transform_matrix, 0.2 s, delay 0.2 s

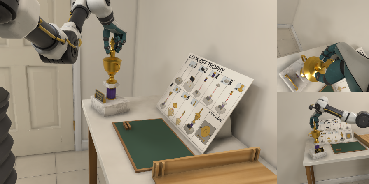R 678 -326 273, 0 1 -100, 84 -55 0, 38, tips 15 20 124, 23 73 125, 6 73 125, -10 40 66, -21 39 60. Base. Camera -458 -440 498, 94 -1 -34, 1 -100 6
matrix: 0.546 0.838 0.001 0.678 0.838 -0.546 0.008 -0.326 0.008 -0.004 -1.000 0.273; gripper: 0.038; thumb: 0.015 0.020 0.124; index: 0.023 0.073 0.125; middle: 0.006 0.073 0.125; ring: -0.010 0.040 0.066; little: -0.021 0.039 0.060
base: 0.000 0.000 0.000

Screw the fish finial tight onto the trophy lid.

matrix: 0.504 0.864 0.008 0.678 0.863 -0.504 0.011 -0.326 0.014 0.001 -1.000 0.273; gripper: 0.039; index: 0.023 0.074 0.125; little: -0.021 0.039 0.059
